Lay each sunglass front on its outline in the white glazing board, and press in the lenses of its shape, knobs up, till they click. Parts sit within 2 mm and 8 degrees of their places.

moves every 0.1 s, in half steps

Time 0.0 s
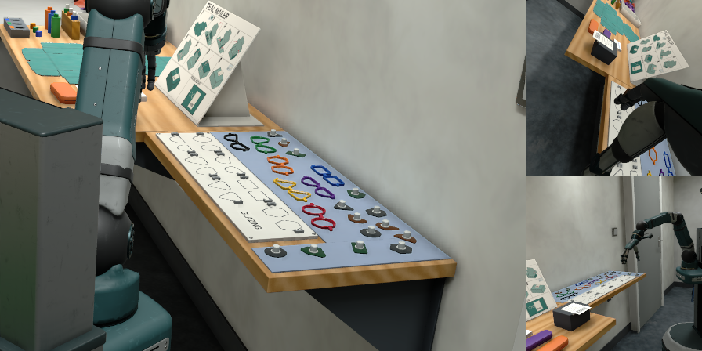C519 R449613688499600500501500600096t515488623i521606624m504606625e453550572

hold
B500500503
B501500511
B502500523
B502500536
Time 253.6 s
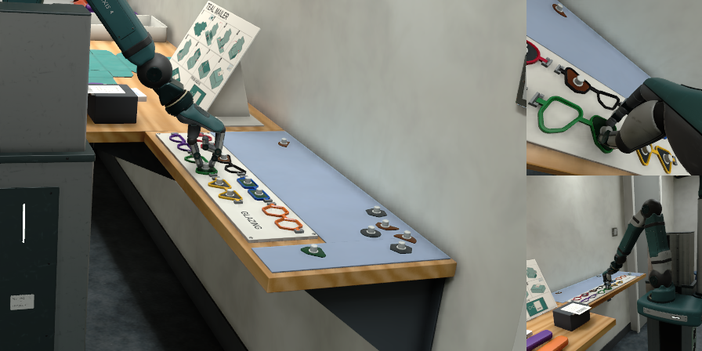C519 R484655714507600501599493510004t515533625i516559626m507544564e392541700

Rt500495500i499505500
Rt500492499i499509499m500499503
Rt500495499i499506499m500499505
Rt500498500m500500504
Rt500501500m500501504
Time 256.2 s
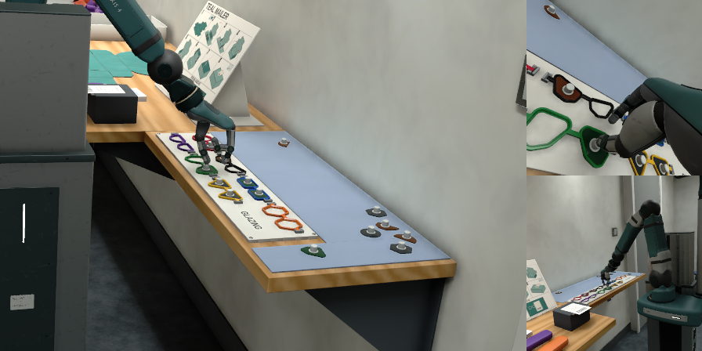C519 R489653714506600501599494509011t515528624i515566625m506543574e394542700

R502484504499498497500
R508480514499496497500
R518486532500492500500
R530496551500488500500
R542500570500484500500t500501499
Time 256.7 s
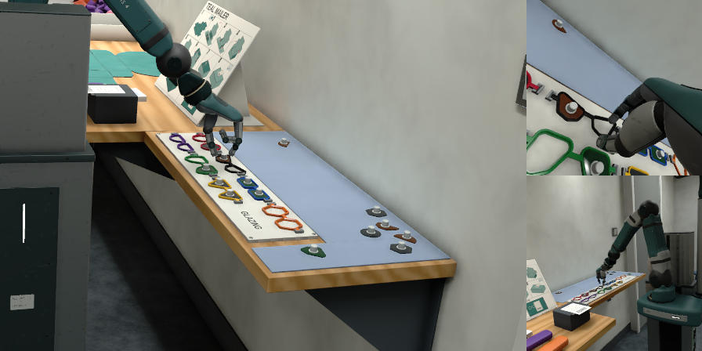C519 R494650722506600501598493516012t515527625i515566625m506543574e395542701

R550502584500482500500
R552502592502482501500
R553500595502484501500
R553500595500484500500
R555502596500484500500
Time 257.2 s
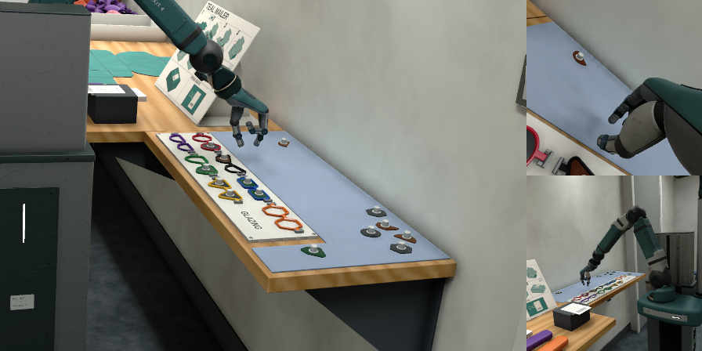C519 R508650745505600502595495531011t515528624i515566625m506543574e410547708

R554502597500486500500
R553500595500486500500
R553500595500488500500
R552500592500488500500
R546500583500490500500
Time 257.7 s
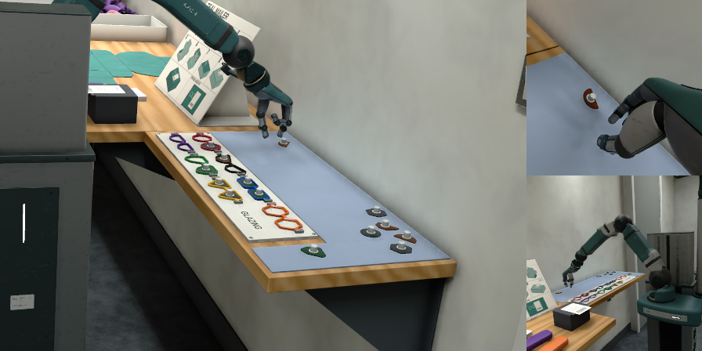C519 R523651770503600501590496543011t515528624i515566625m506543574e425556719

R539500572501492498500
R528500551
R517500531500498500500
R506500513500498500500
hold
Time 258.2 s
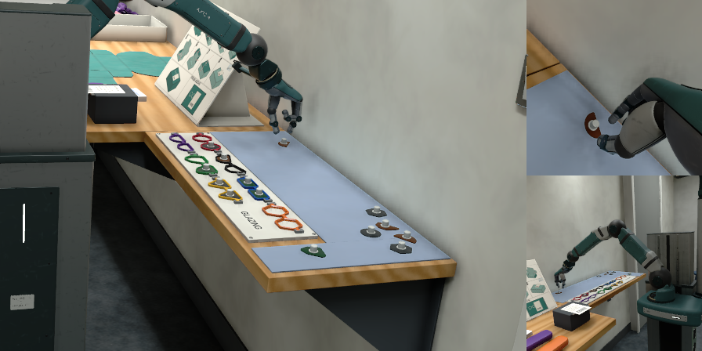C519 R528651779503600502589496546011t515528624i515566625m506543574e431562725

R499500502
hold
hold
R502502504
R504504509
R506508517500498500500
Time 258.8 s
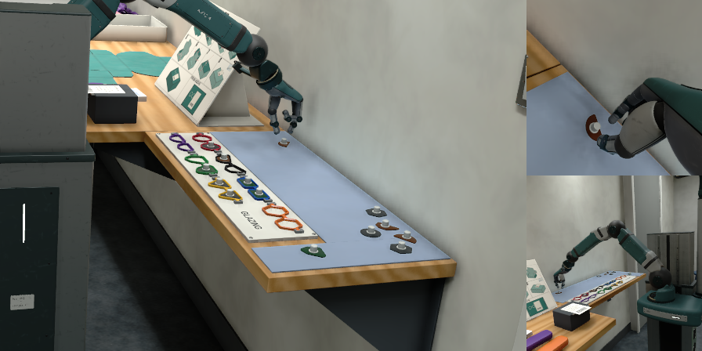C519 R529651781503600502589496546011t515528624i515566625m506543574e432563725

R508512521
R506518517
R504522509
R502520504501500498500
R501516503
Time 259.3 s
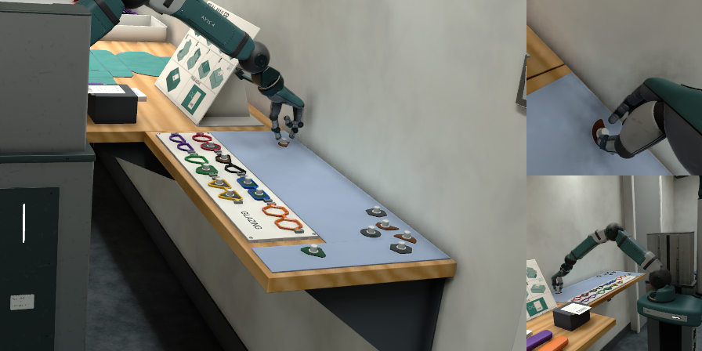C519 R530656784504600502588496547011t515528624i515566625m506543574e434566728

R499512502
R498508499
hold
hold
Rt500504500i501496500
hold
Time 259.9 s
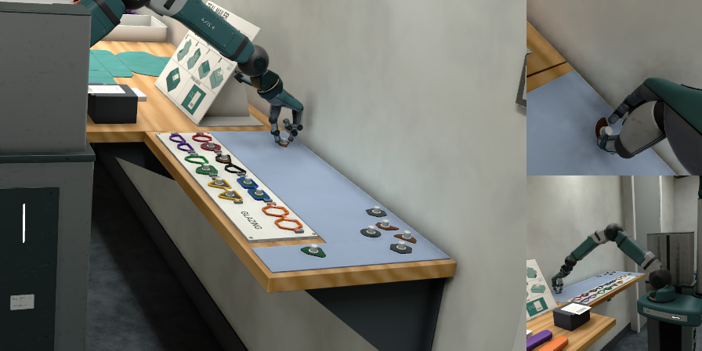C519 R530657784504600502588495547010t515529624i515565625m506543574e435566728

Ri500495500
Rt500503500i500496500
Rt500503500i500496500
Ri500495500
Rt499503500i500495500
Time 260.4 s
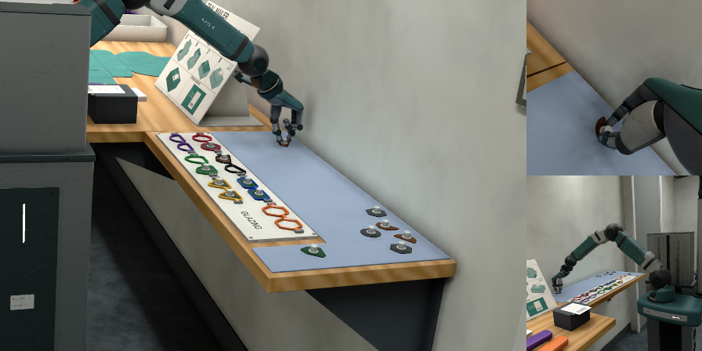C519 R530657784504600502588495547003t516533624i516559626m506543574e435566728

Ri501497499
Rt500506498i501494497m500500497
Rt501506498
Rt501508498i501492498m500500497
R500492500m500500497
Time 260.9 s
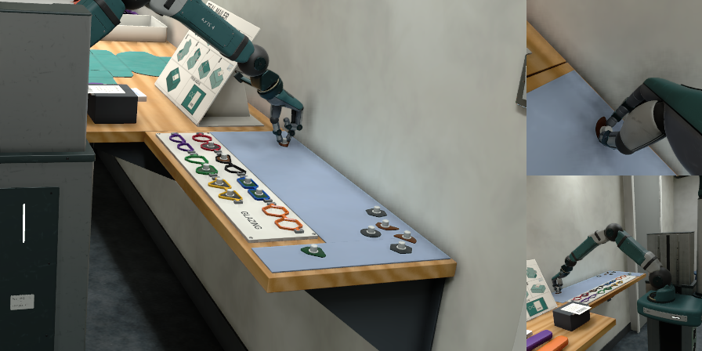C519 R530657784504600502588495547002t515534624i516558625m506543572e435566728

R500480500m500500497
R494468499m500500497
R484462500500498500500
R462470498500496500500m500500497
R437486493500496500500
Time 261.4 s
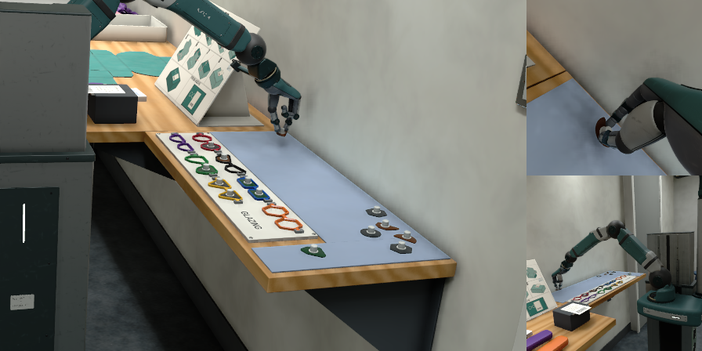C519 R526650783504600502588495548002t515534624i516557626m506543568e430562726

R413496490500494500500
R396498491499492502500m500501497
R387498491499490502500
R387500491500490500500
R387500491500488500500
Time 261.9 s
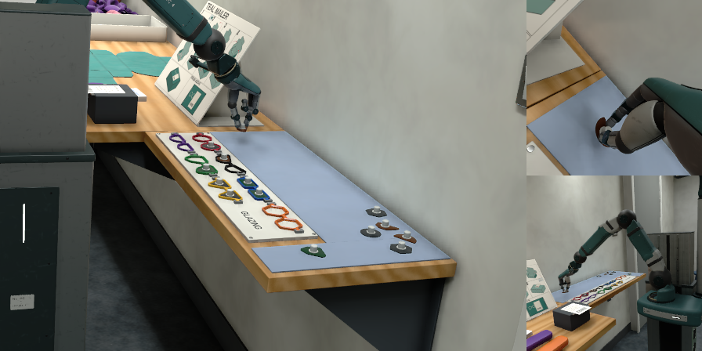C519 R499649780505600503584494554002t515534624i516557626m506545564e413550720

R387500491499488502500
R384500491499488502500
R386500492499486502500
R396500494499486502500
R411500493499488502500
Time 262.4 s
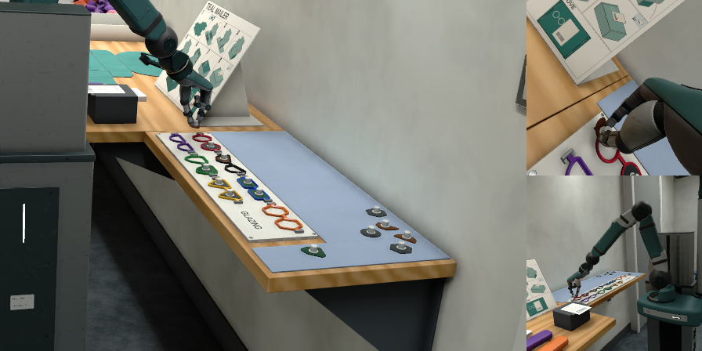C519 R470649777505600503577494564002t515534624i516557626m506545564e395543711

R435500496501492503500
R458500500501494503500
R480500502
hold
R499500502
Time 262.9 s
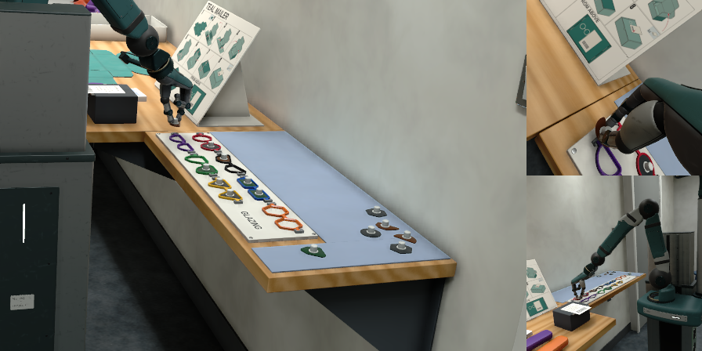C519 R460649777504600503574495567002t515534624i516557626m506545564e390542707

hold
B499500500
B492500500
B480500500
B466500501
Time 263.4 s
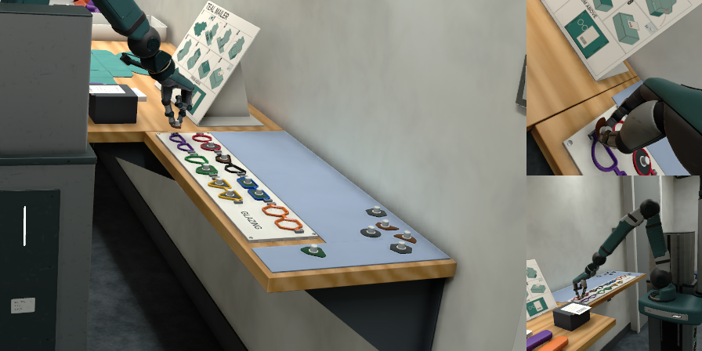C519 R462650772504600503574495567002t515534624i516557626m506545564e391542704

Rt502508498i501493498 B454500501
B444500502
B439500502
B438500502
Rt500506498i501494498 B440500501
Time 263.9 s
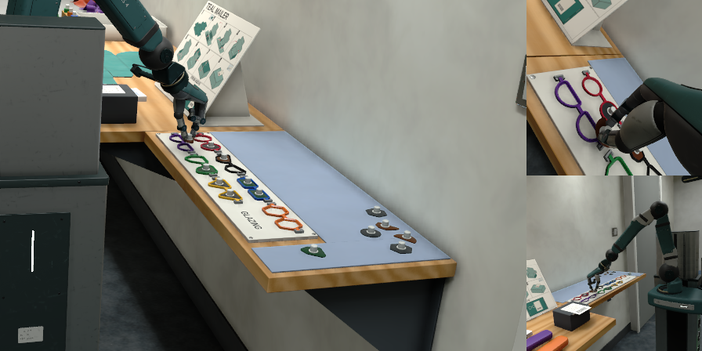C519 R473650744504600503573495568002t516534624i516558626m506545564e402542677

Rt500504499i500496499m500500501 B446500501
Rm500500502 B455500501
Rm500499503 B468500501
B482500500
hold
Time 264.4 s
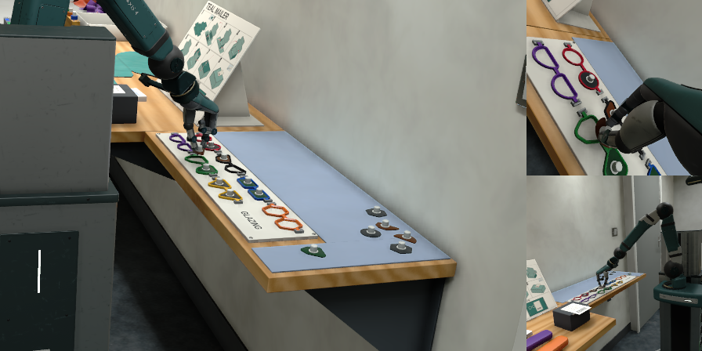C519 R479649727504600504573495568002t516534624i516558626m506544567e409542657

hold
hold
R501500498500500500500
hold
hold
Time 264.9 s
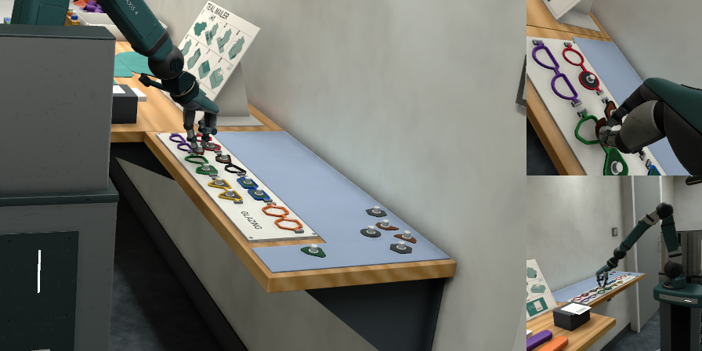C519 R479650727504600503573495568002t516534624i516558626m506544567e409542657

R497500510500498500500
R491500523500494500500
R483500541500488500500
R476500560499484497500
R466498580501478498500
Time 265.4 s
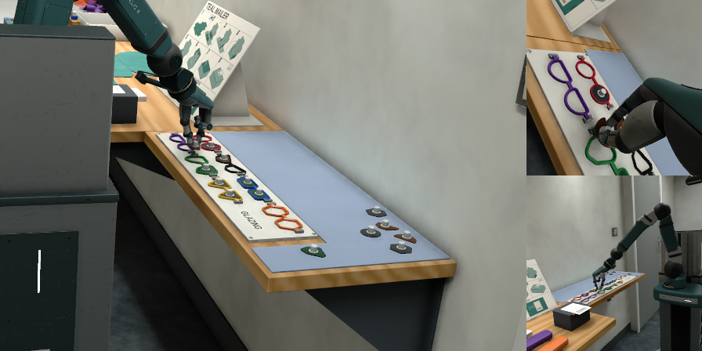C519 R475649737504600503566495575002t516534624i516558626m506544567e411542660

R461498593501476498500
R459498596501476498500
R459500596501478498500t499505499i501494498m500500501
R461500589501480498500t499507498i501493497
R467500576501484498500t500508498i502492498m500501499
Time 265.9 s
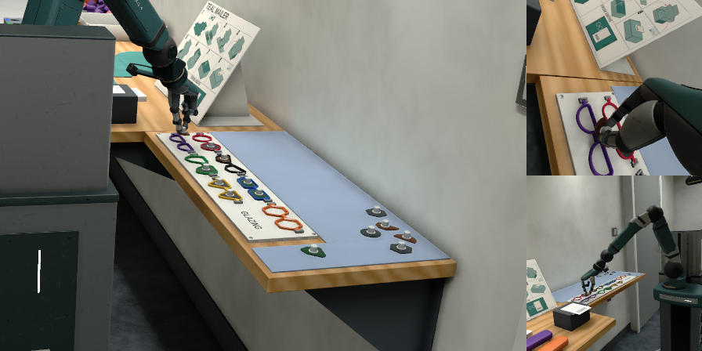C519 R466649761505600504550494586002t515534625i516558625m506544567e414545671

R475498553501488498500i501492498m500501498
R483498532t501509498
R491500515502498501500t501506498i501494498
Rt501505498i501495498
Rm500500501
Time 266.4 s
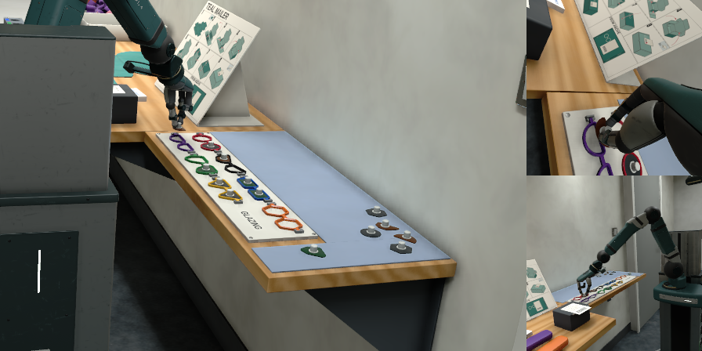C519 R463649767505600505546493588002t516534624i516558626m506545566e415546675

Rt500505499m500499502
R497500501
R498504499501502503500
R498510496501506505500
R498518496
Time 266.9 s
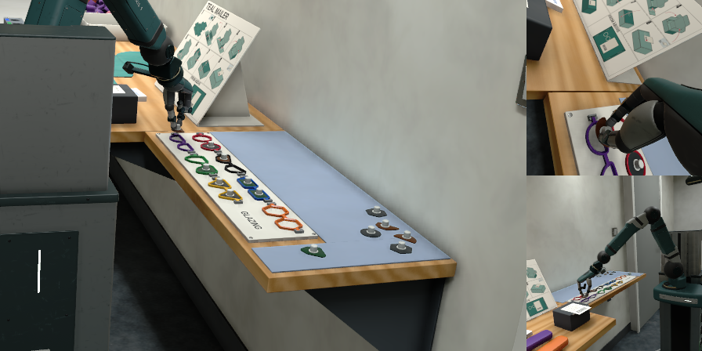C519 R463651767503600505549494587002t515534625i516558626m506544567e415547676

R499522497501504503500
R499522497
R500516500
R500508500
R500504500t500504499i500496499
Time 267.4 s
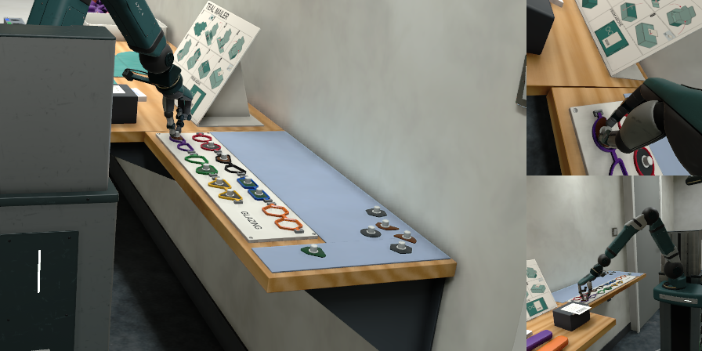C519 R462655766503600505550494586002t515534625i516558626m506544567e416548678

Rt500501500i500499500
Rt500499500i500501500
Rt500497500i500503500
Rt500495500i500505500
Rt500493500i499508500m500500502
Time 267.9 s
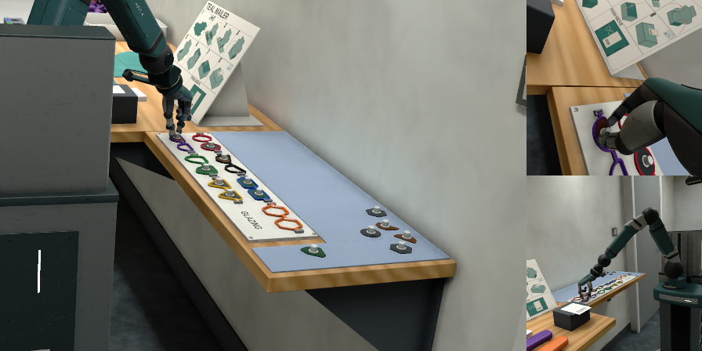C519 R462655766503600505550494586008t515530625i516562626m506544568e417548678

Rt500496500i499505500m500499504
hold
Rm500499503
Rt500501500m500500502
Rm500500502
R500494500m500501502
R500486500
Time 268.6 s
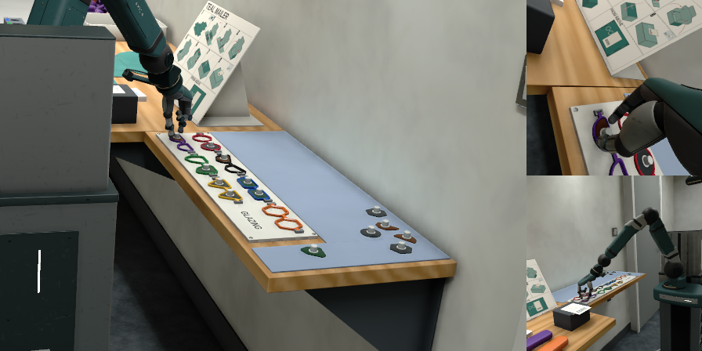C519 R462655766503600505550494586011t515528625i515566626m507543573e416547678

R504482505
R509484512
R513490517
R515496518
R511502513
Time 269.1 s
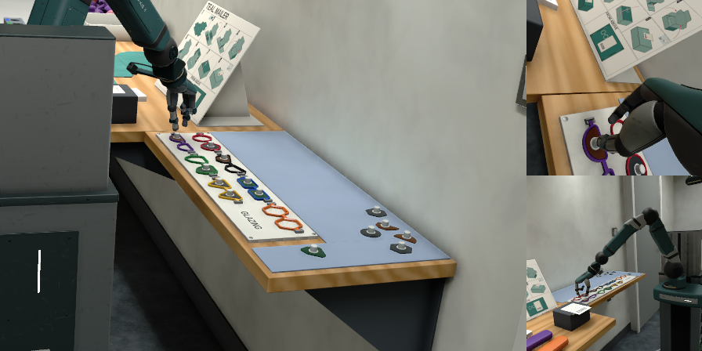C519 R465651769503600505550494586012t515528625i515566626m507543574e417548678

R505506508
R502510501
R500514500
R500518500
R500522500
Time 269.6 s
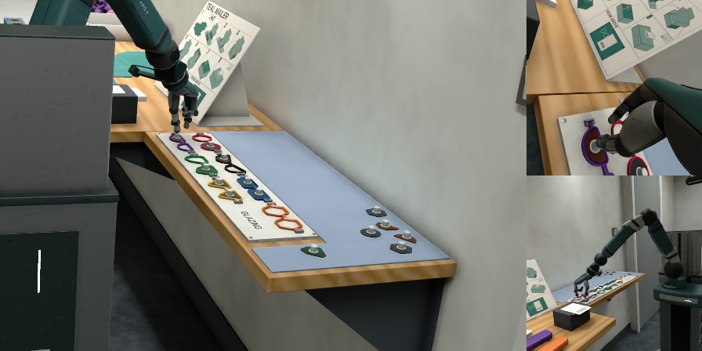C519 R465653770503600506550494586011t515528625i515566626m507543574e418549680

R500524500
R500526500
Rt500499500
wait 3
R503518499t501499501
R503512499t501498501
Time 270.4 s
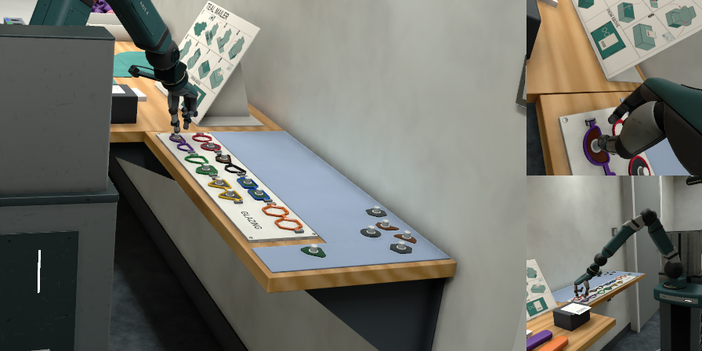C519 R465653770502600505550495586011t515529624i515566626m507543574e418549681

R500502500t501498501
R500492500
R503484495501502498500t501498501
R511480486500504500500t501500500
R525486470500508500500t500501500
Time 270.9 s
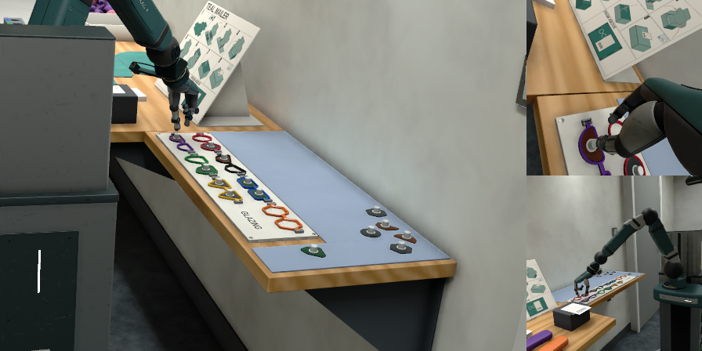C519 R466651769502600505551495586013t516527625i515566626m507543574e417548678

R538494455500512500500
R552500436500516500500
R564500424500520500500
R570500418500522500500
R571500416500522500500
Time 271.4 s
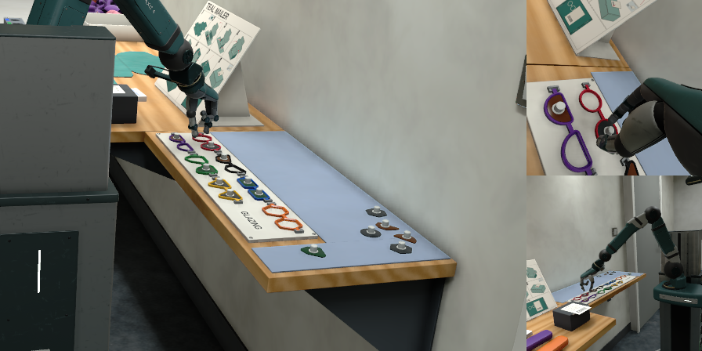C519 R480650753503600505564494577012t516528625i515566626m507543574e418546671

R571500416498522499500
R572500415498522499500
R575500414498524499500
R573500413500524500500
R572500415500524500500
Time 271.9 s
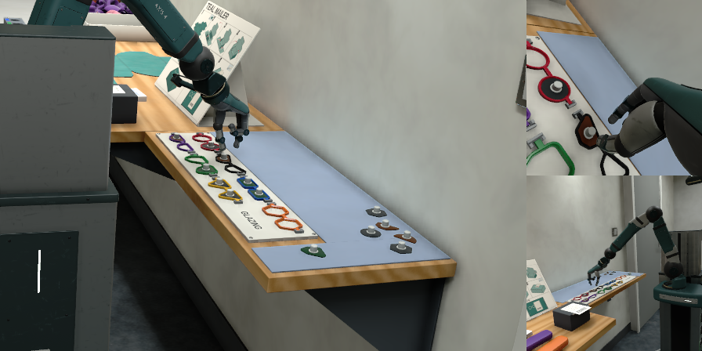C519 R498650731504600504579495561012t516528625i515566626m507543574e421545665

R572500415498524499500
R573500413498524499500
R573500413498522499500
R570500414498522499500
R570500414500522500500
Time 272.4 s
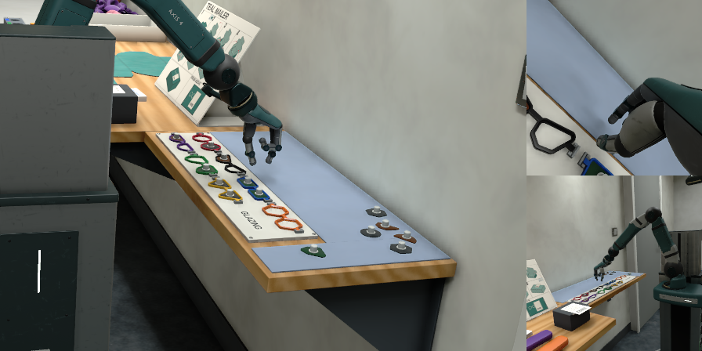C519 R516650710505600503590495543012t516528625i515566626m507543574e426546662

R571500412500522500500
R571500412498522499500
R570500414498520499500
R570500414500520500500
R570500414500520500500
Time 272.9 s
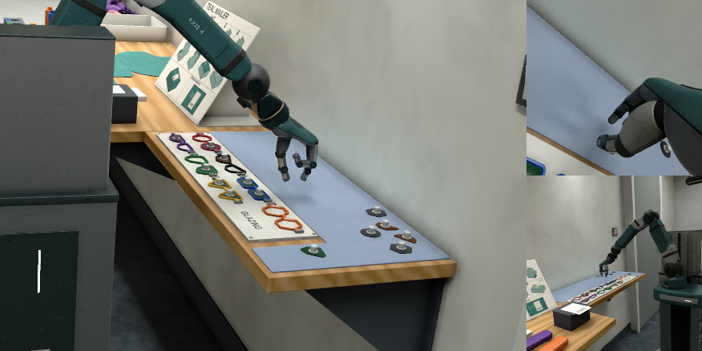C519 R534650688504600501597495525012t516528625i515566626m507543574e435549658

R570498414498518499500
R567500414498518499500
R566500416500518500500
R559500424500514500500
R552500433498512499500
